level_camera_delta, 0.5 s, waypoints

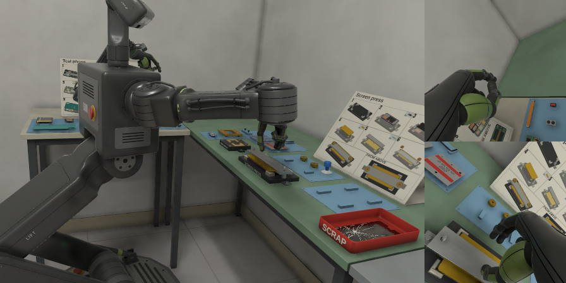R 225 327 1108, 6 100 -1, 91 -5 41, 45, tips 15 17 124, 24 77 125, 6 76 126, -10 40 66, -21 39 59. L -282 173 1602, 17 94 30, -49 34 -80, 0, tips 33 -78 94, 29 -110 121, 5 -40 64, -10 -37 59, -22 -38 55. Base. Camera 403, 2 28 96, 100 -8 0

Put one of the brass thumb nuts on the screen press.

R566493541506463489491t501505500i500494499m500495500r500499500l501500500 L500500500500500500500t500500501i500500500m500500500r500500500l500500500 B500500500
